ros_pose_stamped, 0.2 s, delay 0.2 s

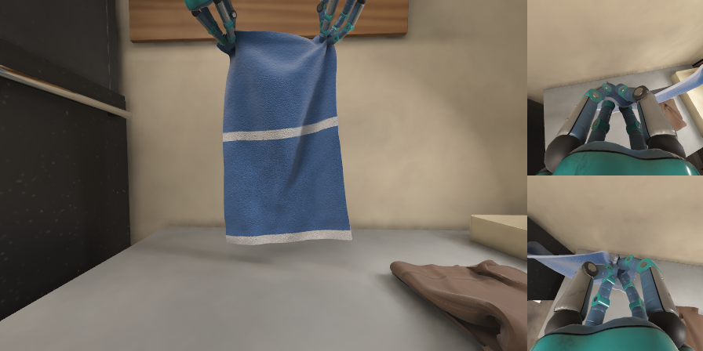R 608 -136 1322, 79 26 -55, -27 -67 -70, 5, tips 0 -4 120, 13 0 122, 0 14 124, -4 0 127. L 624 80 1319, 74 -38 -56, 19 -68 71, 1, tips 0 10 124, 8 0 126, 0 -5 127, -7 0 124. Base. Head 0 3. Camera 169 0 1038, 100 0 -5, 0 -100 0
right_pose: {position: {x: 0.6077, y: -0.1359, z: 1.3224}, orientation: {x: -0.832, y: 0.289, z: -0.375, w: 0.288}}
right_gripper: {position: 0.0046}
right_thumb: {thumb_x: 0.0000, thumb_y: -0.0041, thumb_z: 0.1203}
right_index: {index_x: 0.0134, index_y: 0.0000, index_z: 0.1218}
right_middle: {middle_x: 0.0000, middle_y: 0.0140, middle_z: 0.1241}
right_ring: {ring_x: -0.0043, ring_y: 0.0000, ring_z: 0.1270}
left_pose: {position: {x: 0.6245, y: 0.0798, z: 1.3191}, orientation: {x: 0.849, y: 0.241, z: 0.344, w: 0.322}}
left_gripper: {position: 0.0010}
left_thumb: {thumb_x: 0.0000, thumb_y: 0.0095, thumb_z: 0.1243}
left_index: {index_x: 0.0083, index_y: 0.0000, index_z: 0.1258}
left_middle: {middle_x: 0.0000, middle_y: -0.0049, middle_z: 0.1272}
left_ring: {ring_x: -0.0069, ring_y: 0.0000, ring_z: 0.1241}
base: {forward: 0.0000, left: 0.0000, turn_left: 0.000}
head: {pan: 0.000, tilt: 0.050}

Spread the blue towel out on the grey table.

right_pose: {position: {x: 0.6080, y: -0.1359, z: 1.3217}, orientation: {x: -0.832, y: 0.289, z: -0.376, w: 0.288}}
right_gripper: {position: 0.0001}
right_thumb: {thumb_x: 0.0000, thumb_y: 0.0147, thumb_z: 0.1064}
right_index: {index_x: -0.0169, index_y: 0.0000, index_z: 0.0990}
right_middle: {middle_x: 0.0000, middle_y: -0.0235, middle_z: 0.0944}
right_ring: {ring_x: 0.0375, ring_y: 0.0000, ring_z: 0.0900}
left_pose: {position: {x: 0.6248, y: 0.0798, z: 1.3185}, orientation: {x: 0.849, y: 0.240, z: 0.344, w: 0.321}}
left_gripper: {position: 0.0000}
left_thumb: {thumb_x: 0.0000, thumb_y: -0.0184, thumb_z: 0.1034}
left_index: {index_x: -0.0296, index_y: 0.0000, index_z: 0.0902}
left_middle: {middle_x: 0.0000, middle_y: 0.0380, middle_z: 0.0905}
left_ring: {ring_x: 0.0298, ring_y: 0.0000, ring_z: 0.0910}
base: {forward: 0.0001, left: 0.0000, turn_left: 0.000}
